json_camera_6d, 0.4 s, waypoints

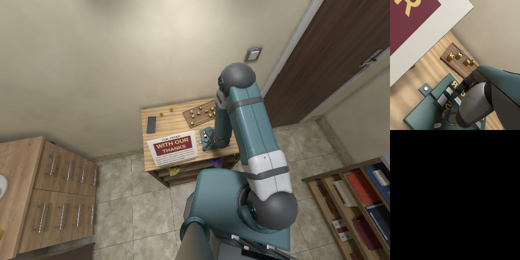R 86 53 981, 5 45 89, -30 -84 45, 16, tips 14 26 124, 15 69 126, 7 44 65. Base. Head 14 63. Camera 950, 0 -45 -89
{"arm": {"position": [0.086, 0.053, 0.981], "rotation": [-0.951, 0.292, -0.098, -0.305, -0.841, 0.446], "gripper": 0.016, "thumb": [0.014, 0.026, 0.124], "index": [0.015, 0.069, 0.126], "middle": [0.007, 0.044, 0.065]}, "base": [0.000, 0.000, 0.000], "head": [0.245, 1.104]}

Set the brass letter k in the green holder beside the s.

{"arm": {"position": [0.050, -0.001, 0.969], "rotation": [-0.918, 0.378, -0.122, -0.387, -0.784, 0.486], "gripper": 0.016, "thumb": [0.014, 0.026, 0.124], "index": [0.015, 0.068, 0.126], "middle": [0.006, 0.044, 0.072]}, "base": [0.000, 0.000, -0.001], "head": [0.243, 1.103]}
